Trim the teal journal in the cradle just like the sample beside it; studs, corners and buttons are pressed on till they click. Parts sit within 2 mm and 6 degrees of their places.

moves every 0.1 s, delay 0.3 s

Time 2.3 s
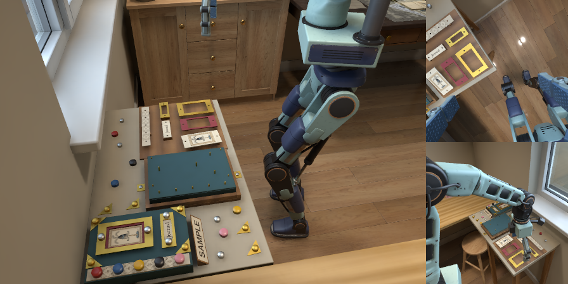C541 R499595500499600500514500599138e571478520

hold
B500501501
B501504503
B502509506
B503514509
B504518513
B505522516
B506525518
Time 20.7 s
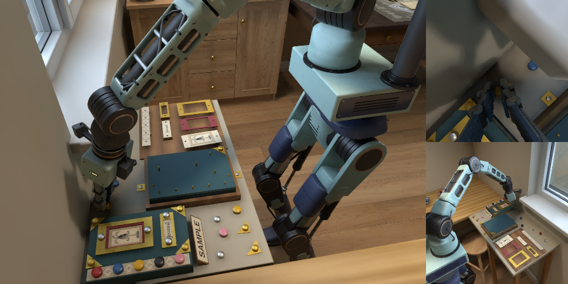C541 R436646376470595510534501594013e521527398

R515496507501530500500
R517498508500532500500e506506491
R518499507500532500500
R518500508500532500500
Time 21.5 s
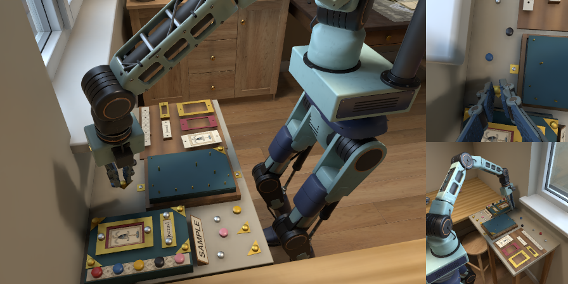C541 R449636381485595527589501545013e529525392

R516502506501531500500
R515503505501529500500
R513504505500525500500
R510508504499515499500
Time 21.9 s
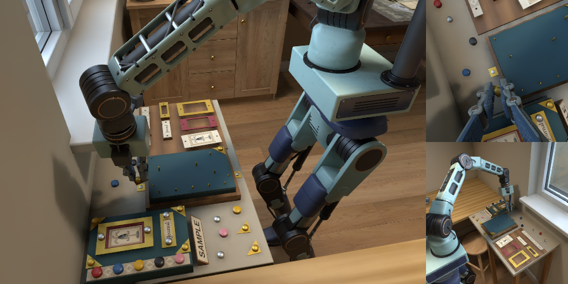C541 R457636384499595530600501500013e530527390

R507511503
R504509502500500500500
hold
hold
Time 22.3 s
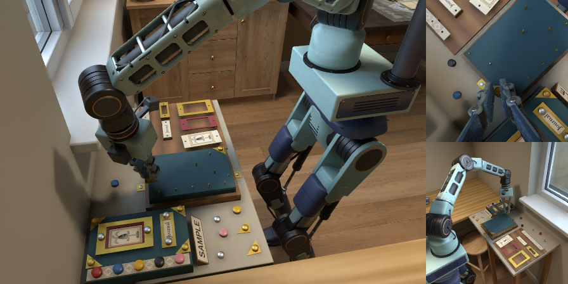C541 R463638386510595528594500465013e529529390

hold
R500502500500499500500
R500504499501498500500
R500507499501498500500
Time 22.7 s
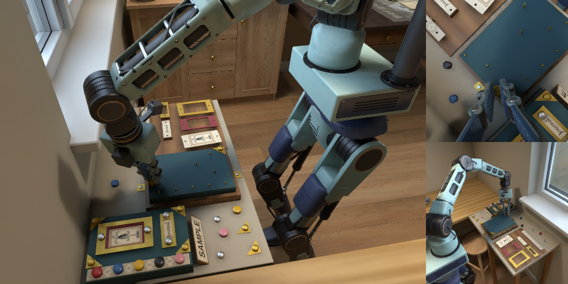C541 R464640386510595528594500465013e529529390

R500508499
R500507500
R500507501
R500511502
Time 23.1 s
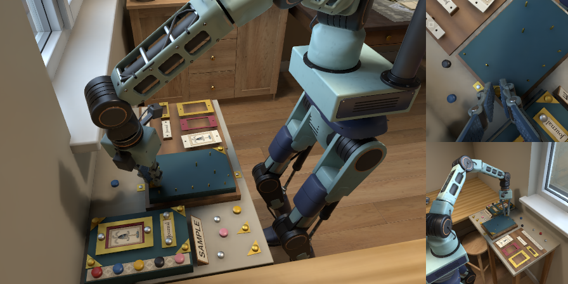C541 R464642386510595529595500467013e529530389

R500515502
R501515503
hold
hold
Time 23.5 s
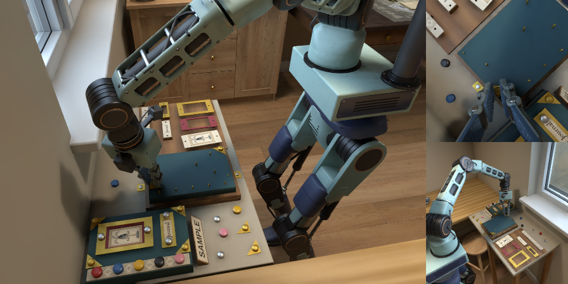C541 R464643386509595529595500468013e528531389

R500507501
R500501500500500499510
R500500500500500500508
hold
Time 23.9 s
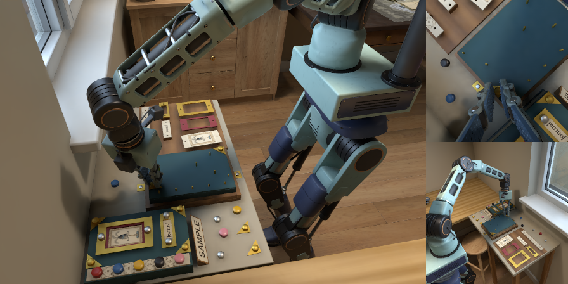C541 R464643386509595529595501468013e528531389

hold
R500499500
R501493500
R504487498
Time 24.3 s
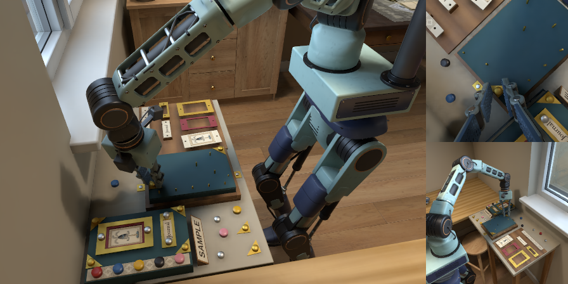C541 R464643386509595529595501468021e529531389

R516483493498496500500
R530483487495492500504
R541488482493490500500
R546496480492489500500
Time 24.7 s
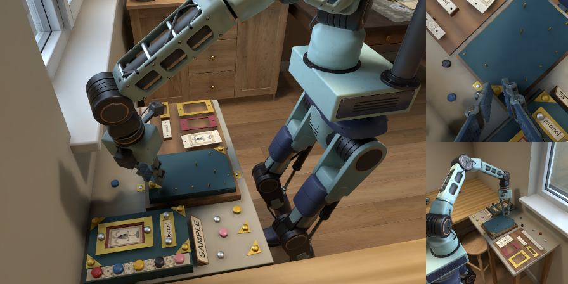C541 R465640385509595528595500468021e530529389

R549501478492488500500
R550500478492487501500
R551500478492487501500
R550500478492488500500
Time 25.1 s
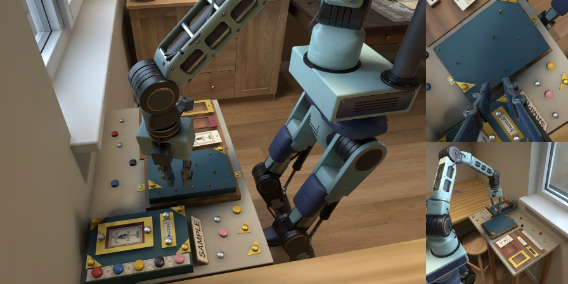C541 R483636377505598519599499484025e542514390

R549502478492488500500
R547506479492488500500
R536517485494491500500
R522528490497495499500
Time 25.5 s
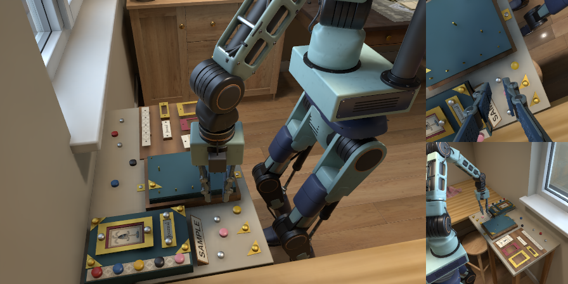C541 R505636367500600507600500503025e555503393

R510528495499498499500
R502518499
R500508500
R500503500
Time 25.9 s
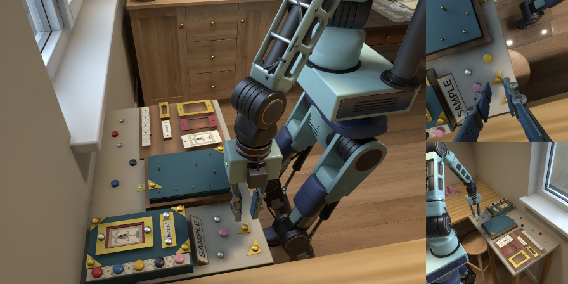C541 R518645361499600500599501515025e559502393

hold
hold
R499502501
R500505500
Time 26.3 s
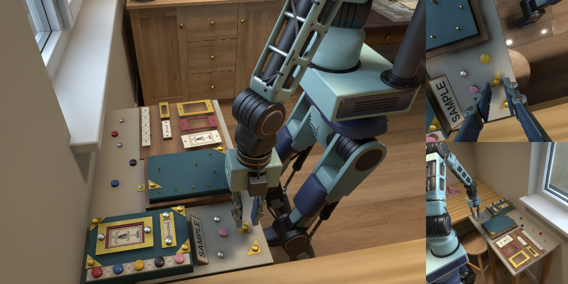C541 R519648361500600500599500515025e557505391

R500510500
R500513500
R500512500
R500507499499500500500
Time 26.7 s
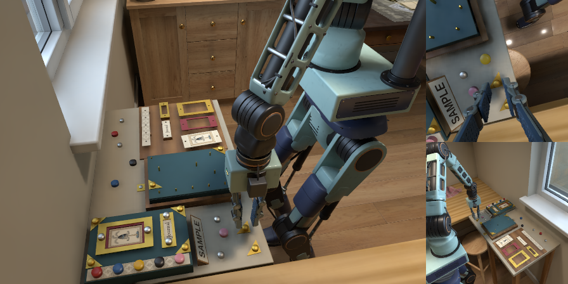C541 R519649361500600500599500515025e556505391

R500503500
hold
hold
R500500500500500500475
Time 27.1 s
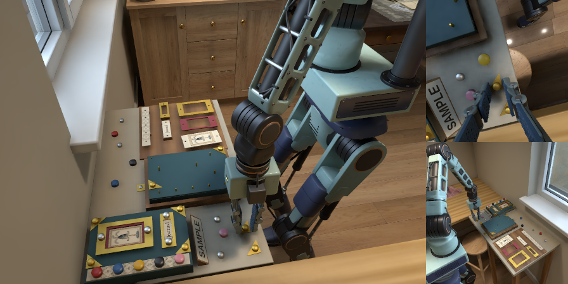C541 R519654361500600499599501515025e554508389

hold
hold
hold
hold
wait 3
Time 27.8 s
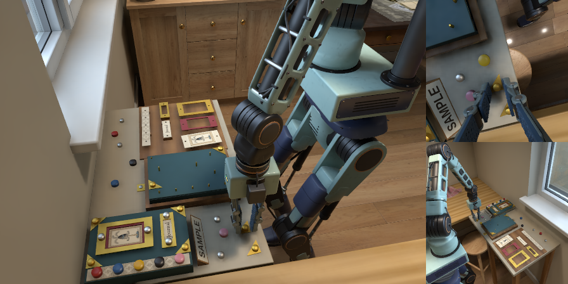C541 R519654361500600499599501514024e554508389

hold
hold
R500499500
R500494500
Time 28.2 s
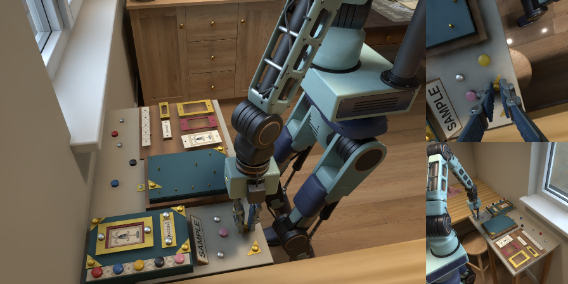C541 R519654361500600499599501515013e554508389

R500485500
R499471501
R498461505
R495465521
R490477537501499500500
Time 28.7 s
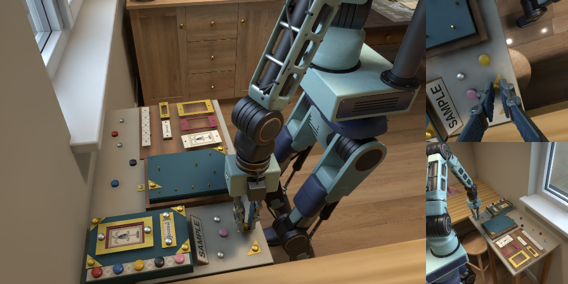C541 R519652361500600499599500515013e555506390

R486488548
R486497551501499499500
R487504548
R488508542501499500500
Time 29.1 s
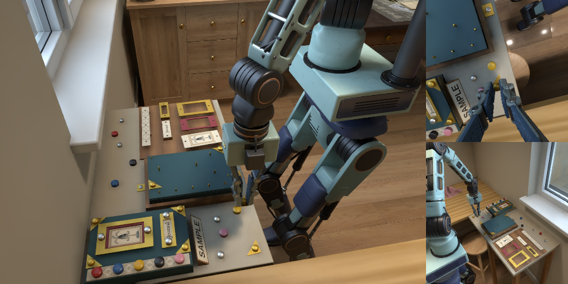C541 R517638367499600499599501515013e558496400

R492511527
R497512512500499500500
R500508503
R500503501
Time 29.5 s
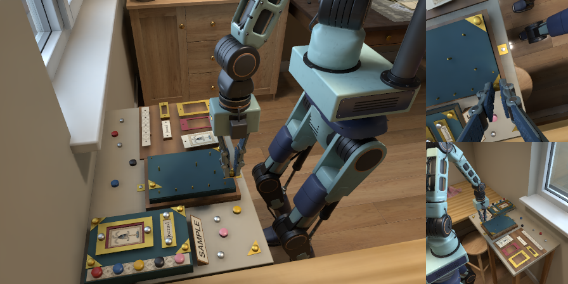C541 R511638390500600499599500516013e551492410

hold
hold
R500502500
R500504500
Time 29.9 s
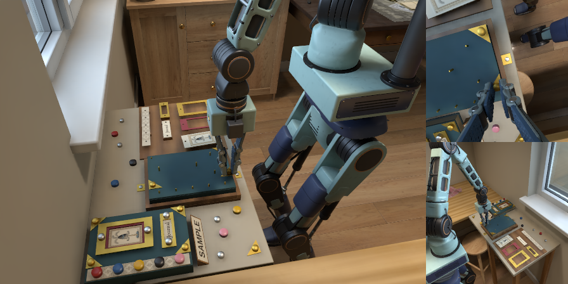C541 R510641394500600499599500517013e548493410

R499506500500501501500
R499507500
R501508500
R500508500
R500512500
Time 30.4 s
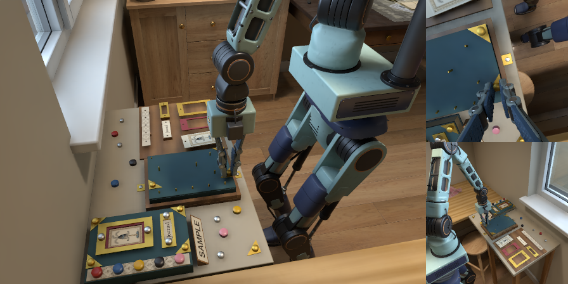C541 R510642394499600499599501517013e547494409

R500516500
R500516500
hold
hold
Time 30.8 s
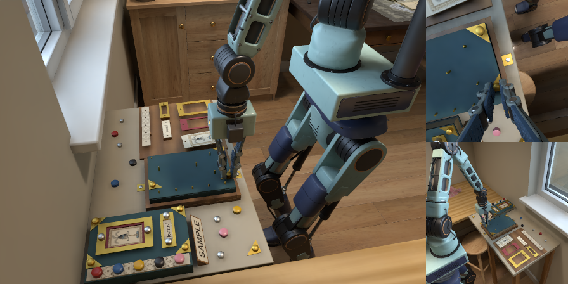C541 R510644394499600499599501516013e546495408

R500508500
R500502500501500499510
R500500500501500499508
hold
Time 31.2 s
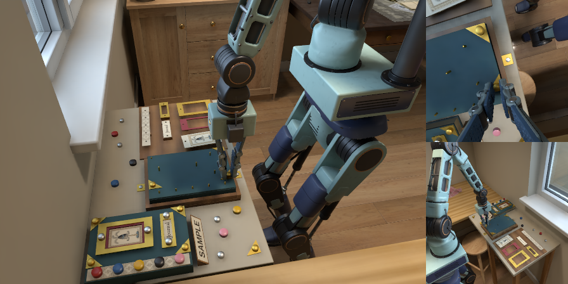C541 R510644394499600499599502516013e546495408

hold
R500499500
R500493499
R501487496500500500504
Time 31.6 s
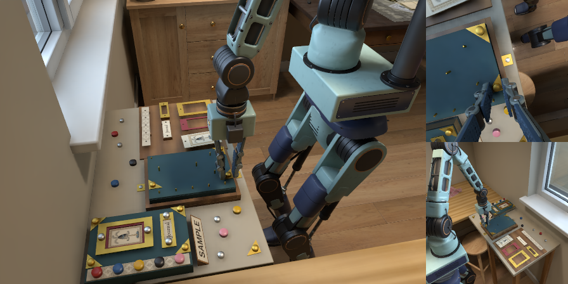C541 R510644394500600500599500516021e546495408

R505482484500499500500
R508481471500498500500
R512488458500497500500
R514496452500497500500
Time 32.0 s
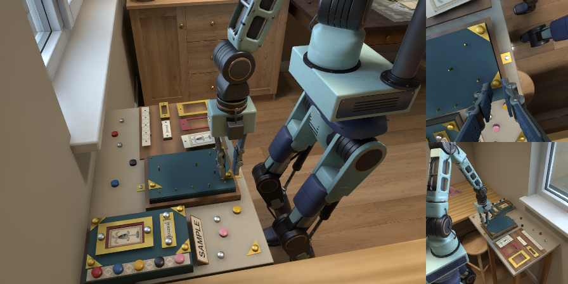C541 R510640392500600500599500516023e548494409

R516501448500497500500
R516501448500497500500
R515502448500497500500
R514506451499497500500
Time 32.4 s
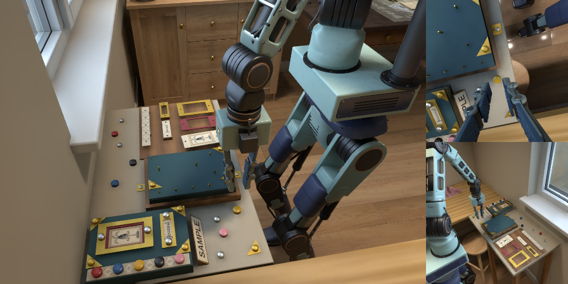C541 R515636374500600500598500520025e557494404

R511518463499497500500
R507528478
R503527490
R500519497
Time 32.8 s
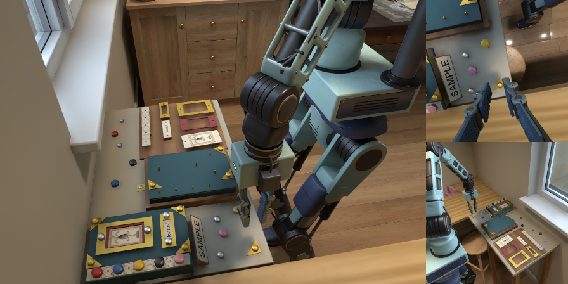C541 R522638352500600500597500525025e563500393

R500509500
hold
hold
hold
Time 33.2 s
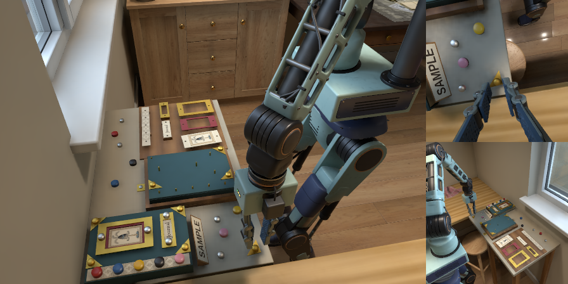C541 R523648348500600500597500526025e561508386

R500502500
R500506500
R500510500
R500513500
R500511500
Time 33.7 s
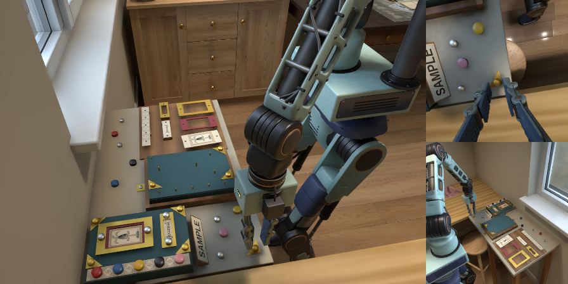C541 R523648348500600499597500526025e561508386

R500508500500500500475
hold
hold
hold
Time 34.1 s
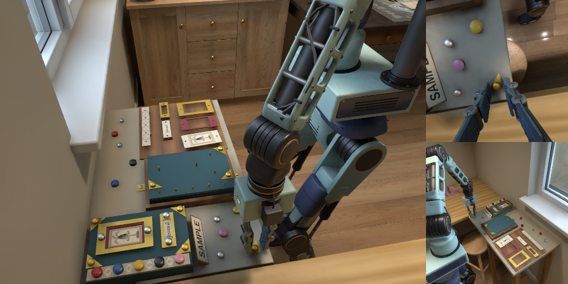C541 R523653348500600500597500526025e560511384

hold
hold
R500499500
R500494500
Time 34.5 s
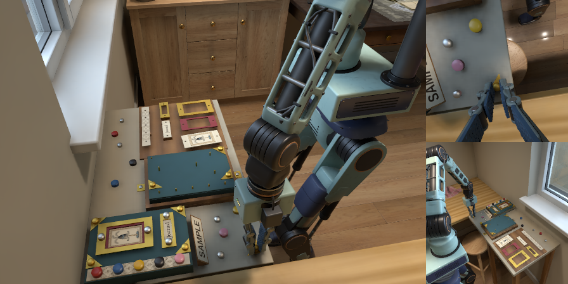C541 R523654348500600500597500526013e559512384

R499486500
R499473501
R498464502500499500500
R493466507500492500500
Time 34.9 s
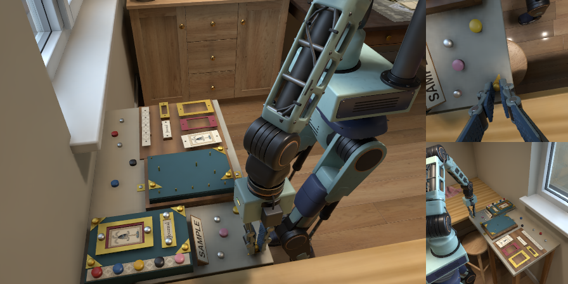C541 R523653348500600500597500526013e560511384

R487475512501483499500
R482487516501476499500
R480494518500472500500
R479498520500470500500
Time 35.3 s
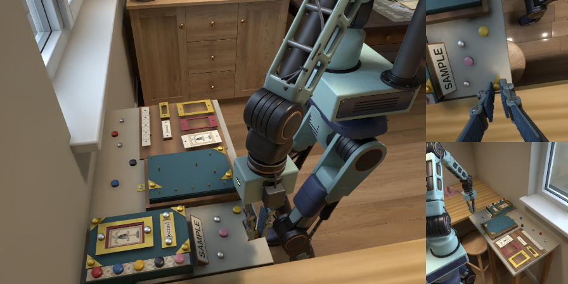C541 R522639349499600499595501531013e562503391

R479500521500470499500
R478501522500470499500
R478500521500470500500
R478499520500470500500
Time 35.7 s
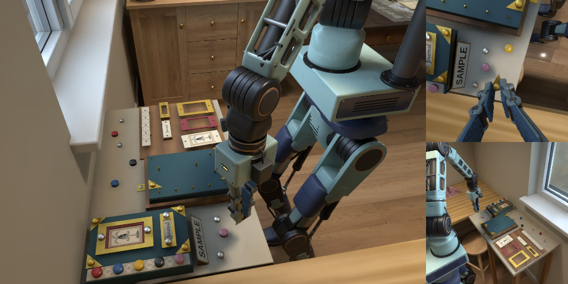C541 R513635357500600500576501565013e555499398

R478500521500470500500
R478500521500470500500
R479500521500470500500
R478500521500470500500
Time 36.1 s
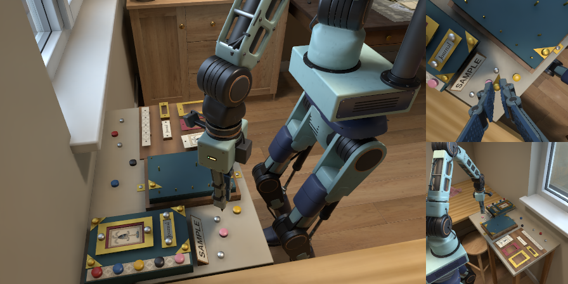C541 R504636367500600500539500592013e545498405

R478500521500470500500
R478500521501470500500
R478500521500470500500
R478500520500470500500
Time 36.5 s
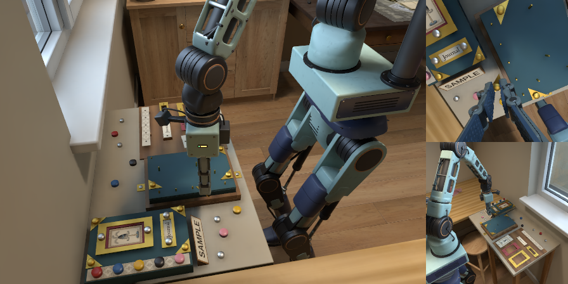C541 R494636376500600500495500600013e537498413

R478500521500469500500
R478500521500470500500
R478500521500470500500
R478500521500470500500
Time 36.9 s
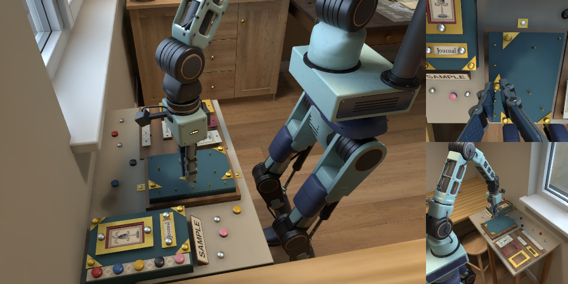C541 R485636385500600500451500587013e529499421

R478500521500470500500
R477500521499469500500
R478500521500470500500
R479500520500470500500
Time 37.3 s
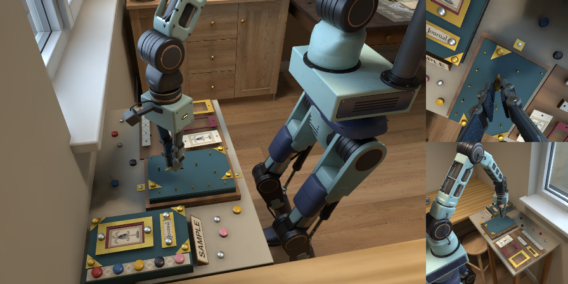C541 R475636395500600501418499557013e522500430

R480501519500471500500
R482504517500473501500
R486508513500478501500
R491510508500487500500
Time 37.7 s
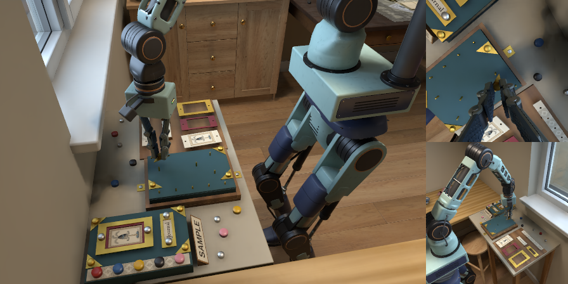C541 R467636403500600500402499521013e516503440

R495512505
R497508503
hold
hold
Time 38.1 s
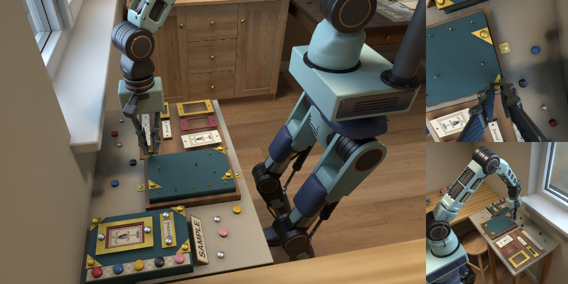C541 R460639410499600500401499483013e512507446

hold
R500502500
R501504500
R500506500499501500500
